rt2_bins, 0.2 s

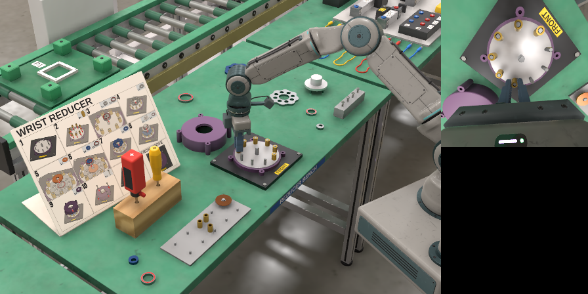R 565 336 51, -1 0 -100, -94 34 0, 13. Base. Camera -707 1140 1152, 70 -41 -59, -51 -86 0

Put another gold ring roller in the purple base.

0 128 128 127 128 128 128 255 128 128 128
